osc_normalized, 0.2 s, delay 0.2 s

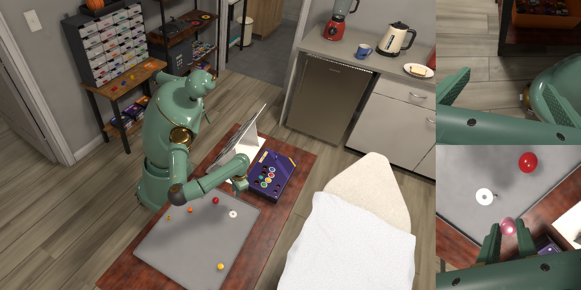R 459 -419 830, -1 0 -100, -54 84 0, 23. L 209 352 558, 49 -42 -77, -65 -76 0, 110. Base. Camera 403 -1207 1930, -4 71 -71, 100 8 3

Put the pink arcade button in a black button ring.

[0.194, 0.204, -0.033, -0.001, -0.001, -0.012, 1.00, 0.000, 0.000, 0.000, 0.000, 0.000, 0.000, -1.00, 0.000, 0.000, 0.000]
